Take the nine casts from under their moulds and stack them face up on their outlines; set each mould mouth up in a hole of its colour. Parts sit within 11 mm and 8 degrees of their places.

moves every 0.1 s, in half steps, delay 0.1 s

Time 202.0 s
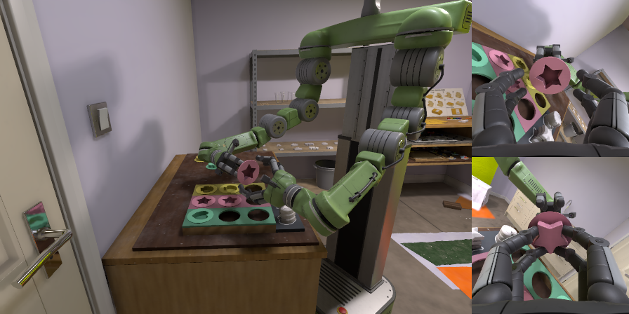C519 R505576420556500417436436457032t518476647i518524647m482513644r482486644e537557505 L512575410444500583553423536083t519549647i518450647m482450647r482549647e602554410

hold
hold
L495500512501502501500
L488502522
L484502526501502501500
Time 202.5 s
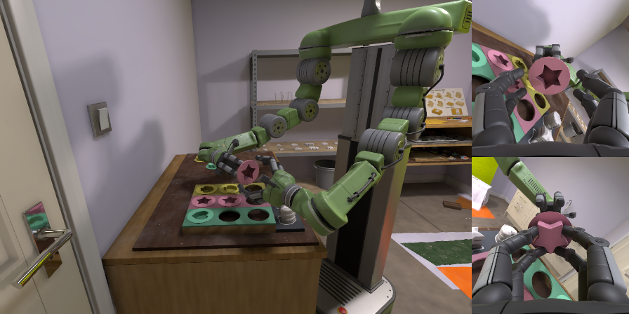C519 R505576420556500417436436457032t518476647i518524647m482513644r482486644e537557505 L511575412445499583554423535083t519549647i518450647m482450647r482549647e601554410

L487500523
L492498517
L496498510
hold
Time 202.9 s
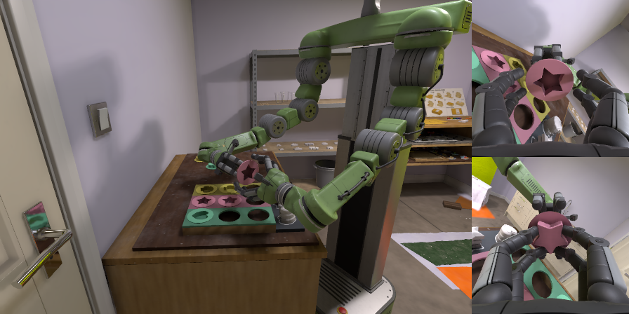C519 R504576420556500417436436457032t518476647i518524647m482513644r482486644e537557505 L509575416445499584554424534083t519549647i518450647m482450647r482549647e600555412

R501498501 L501498501
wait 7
L501500501
L500500503
hold
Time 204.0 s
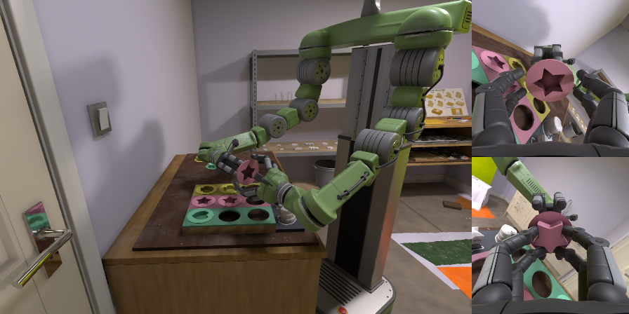C519 R504576420556500417436436457032t518476647i518524647m482513644r482486644e537557505 L508575416445499584554424535083t519549647i518450647m482450647r482549647e600555412

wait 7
Lt500494500i500504500m500504500r500496500
hold
Lt500494500i500504500
Lt500496500i500504500m500504500r500496500
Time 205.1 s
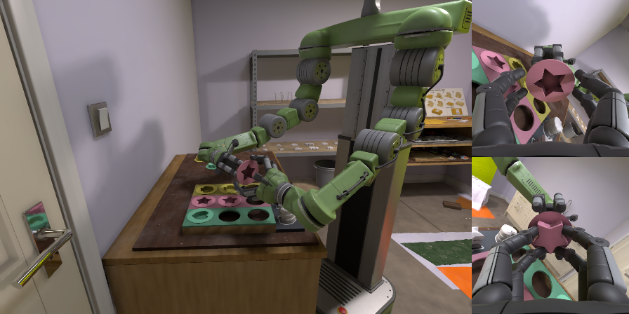C519 R504576420556500417436436457032t518476647i518524647m482513644r482486644e537557505 L508575416445499584554424535074t519544647i518454647m482454647r482546647e600555412

Lt500496500i500504500m500504500r500496500
Lt500496500m500504500
Lt500495500i500504500m500504500r500497500
Lr500497500
Lr500496500
hold
Lt499496500
hold
Rt500508498i500488497m500497499r500502500
Rt500503499i500496499m500499500r500501500 L501498501
R501496501t500499500i500501500m500501500r500499500 L501496501
R501494501t500499500i500501500
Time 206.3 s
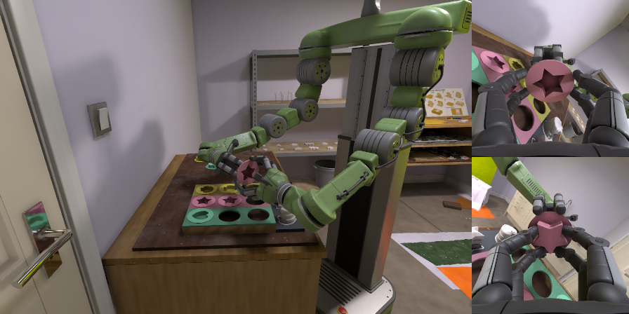C519 R504576420556500417436436457034t518475647i518525647m482514644r482485645e537557505 L508575416445499584554424534070t518542647i518456647m482456647r482542647e600555412

R500496506501500501500t500498500i500502500m500502500r500498500 L503496500499500499500
R489506533505502507500t500498500i500502500m500503500r500498500 L511502491494502495500
R474516562509504511500t500495500i500505500m500508501r500492501 L519510485488506492500
R468526584515506519500t500490500i500510500m500517502r500484502 L516516491478510486500
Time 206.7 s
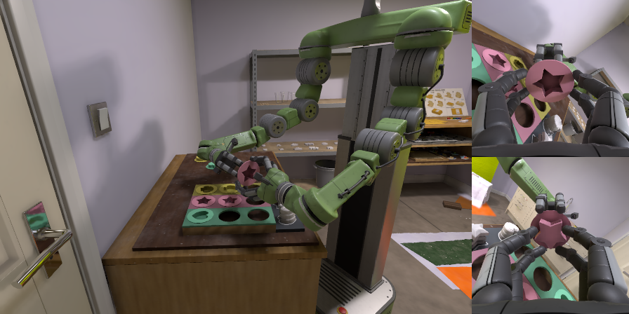C519 R501578427554505416438435456040t518472647i518528647m482517644r482482645e537557508 L510576414447504585553423537070t518542647i518456647m482456647r482542647e600554411

R469534595523508526500t500488500i500512500m500520502r500480502 L510520504470514479500
R470536599529508531500t500492500m500516502r500484501 L505520512463516475500
R473538599531508531500m500510501 L507522517460518475500
R473536596531508531500m500505500 L505522518459518477500
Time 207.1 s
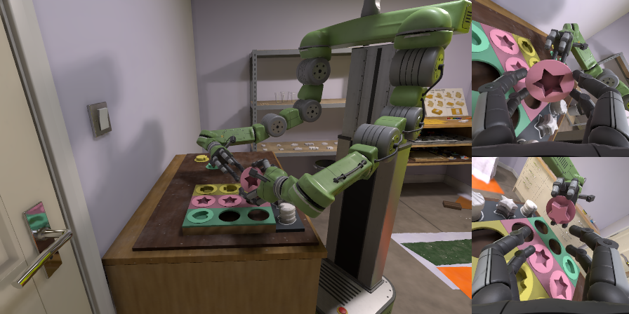C519 R495586447545531416449432447062t518461647i518539647m482537647r482463647e541558517 L512582416459532585545426550070t518542647i518456647m482456647r482542647e597549411

R473536596533506529500 L504522520458518478500
R472534598534506528500 L504520520455516478500
R472532598534504528500 L504518520455516481500
R472528601535504526500 L503518521457516483500
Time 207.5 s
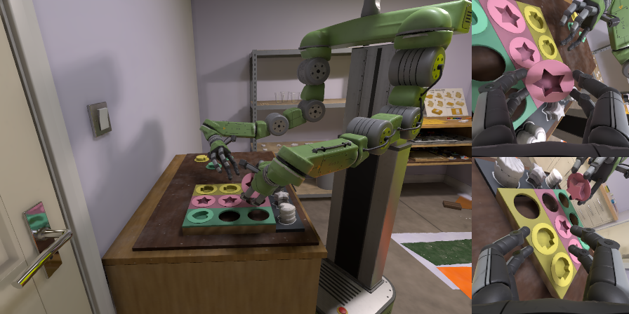C519 R488594467533558425459437434063t518461647i518540647m482539647r482461647e545558523 L513588419476562574542438566070t518542647i518456647m482456647r482542647e593546415

R472524601538504526500 L504516522455516484500
R470522599540502525500 L503512524453516487500
R470518599541502523500 L504510522453516487500
R470512599541502523500 L504506522453516490500
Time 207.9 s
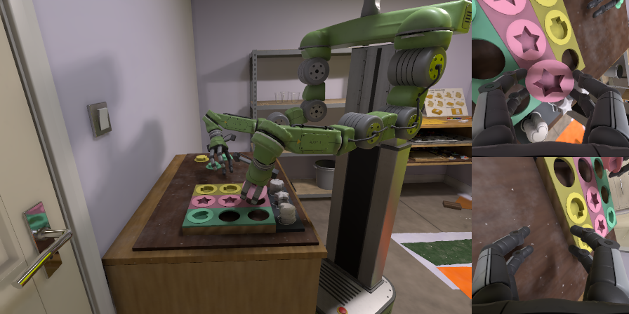C519 R481600489519580443467451419063t518461647i518540647m482539647r482461647e546558526 L513591423491585551545457579070t518542647i518456647m482456647r482542647e589544423

R472508601541500520500 L506504524453516493500
R470502602543500517500 L504500525453516493500
R469494601545500516500 L506496524454514494500
R467488600545500516500 L505496521459512498500
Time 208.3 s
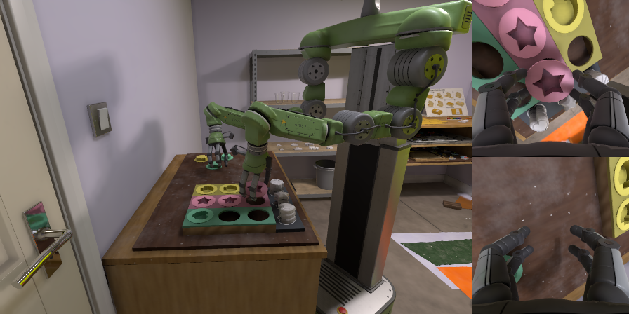C519 R474601511508595469472472408063t518460647i518540647m482539647r482461647e545558528 L514592427500598520552483584070t518542647i518456647m482456647r482542647e588544432

R470486597545500513500 L505498518465512501500
R475484585540500509500 L505508512476508500500
R480488571533500508500e486494501 L505520507484506499500
R488496540520498505500 L503522503
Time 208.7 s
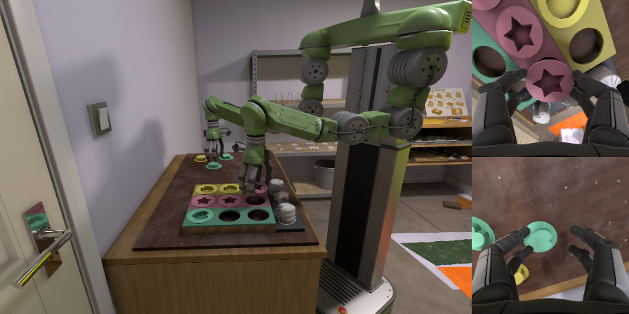C519 R468599530501600496473496404063t518460647i518540647m482539647r482461647e542557529 L515594430501600501557499582070t518542647i518456647m482456647r482542647e590547438

R496504513 L503512500497500500500
hold
R501500499501500501500 L503500500
R503498500
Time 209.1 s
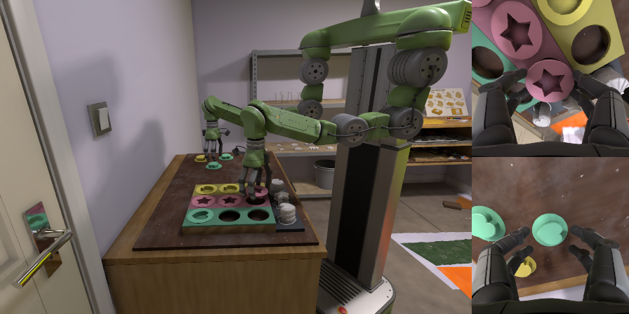C519 R467600532500600500474500404063t518461647i518540647m482539647r482461647e542558529 L514596430501600499557500582070t518542647i518456647m482456647r482542647e590548439

hold
hold
Le499512499
R503498497
hold
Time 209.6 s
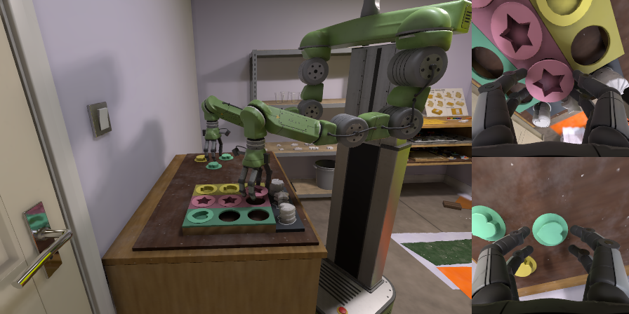C519 R467600532500600500474500404063t518461647i518540647m482539647r482461647e542558529 L514596430500600500557500582070t518542647i518456647m482456647r482542647e590549439

hold
R504496498
hold
hold
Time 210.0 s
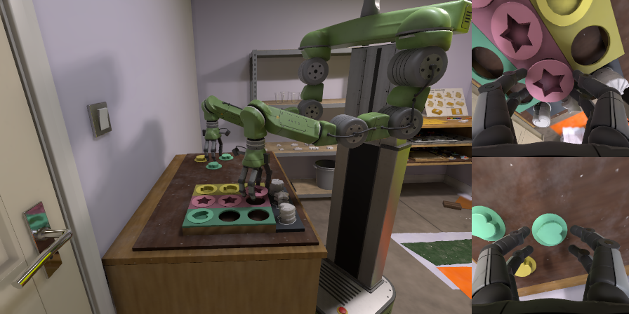C519 R468600532500600500474500404063t518461647i518540647m482539647r482461647e542557529 L514596430501600500557500582070t518542647i518456647m482456647r482542647e589549439

R499514499 L503508500
R496528499 L501516499
R496534499 L501520499501500501500
R496530499 L501520499
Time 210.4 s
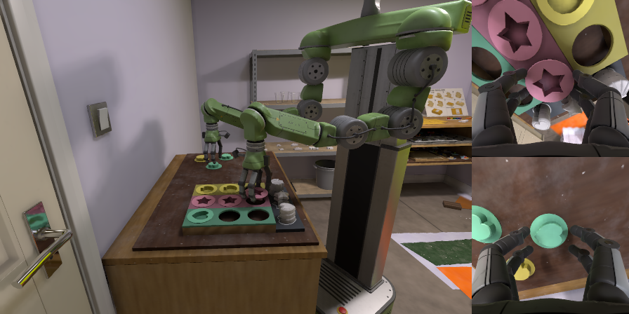C519 R467605532500600500474500404063t518461647i518540647m482539647r482461647e542560528 L514599430500600500557500582070t518542647i518456647m482456647r482542647e590550439

R499524499 L503518500
R501518499 L503512500
R503512500 L503506500
R504506501 L503504500
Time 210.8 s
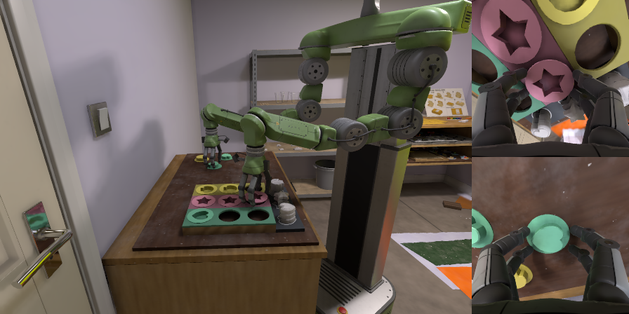C519 R466609532500600500474500404063t518461647i518540647m482539647r482461647e542562528 L514602430500600500557500582070t518542647i518456647m482456647r482542647e590552439

R503502500
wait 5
L504498498
hold
hold
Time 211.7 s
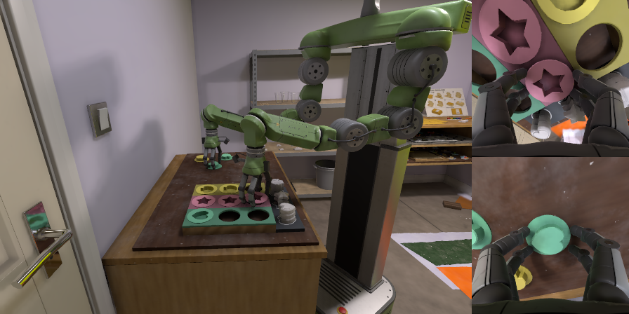C519 R466610532500600500474500404063t518461647i518540647m482539647r482461647e542562528 L514602429500600500557500582070t518542647i518456647m482456647r482542647e590552439

hold
Rt500506500i500494500m500494500r500506500 Lt500499500i500502500m500502500r500498500
Rt500511500i500489500m500489500r500511500 Lt500501500i500500501m500500501r500500501
Rt500512500i500488500m500488500r500512500 Li500499500m500499500r500501500
Rt500502500i500498500m500498500r500502500 Lt500501500i500498500m500498500r500502500
Rt500506498i500492498m500492498r500508498 Lt500502500i500497500m500498500r500502500
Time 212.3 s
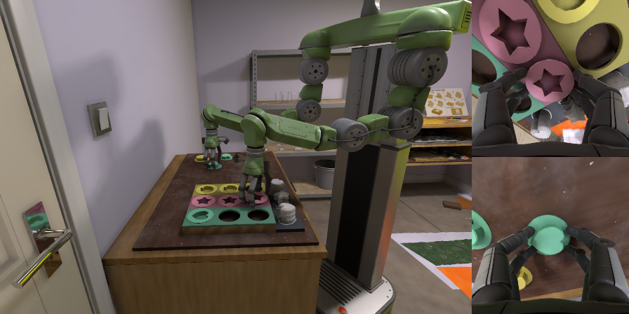C519 R466610532500600500474500404042t518471647i518530647m482530647r482471647e542562528 L514602429500600500557500582072t518543647i518455647m482455647r482543647e590552439

Rt500509498i500487497m500487497r500513497 Lt500503500i500497500m500497500r500503500
Rt500511497i500484496m500485496r500515496 Lt500506500i500495500m500496500r500505500
Rm500487497 Lm500497500
R505486494497498500500 L503486497501502501500i500499499
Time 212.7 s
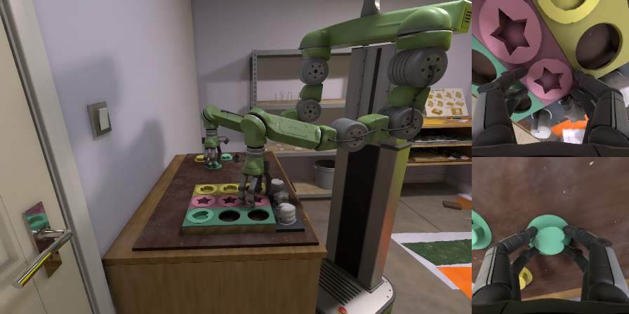C519 R466610532500600500474500404037t519473646i518527646m482527646r482474646e542562528 L514602429500600500557500582081t518548647i518451647m482451647r482547647e590552439

R510464482493492499500 L503462494507504501500t501501499e492488491
R518458459484484499500 L504456490520510502500
R529476432472474499500 L502474483534516504500
R538496413463468496500 L503496476544522507500
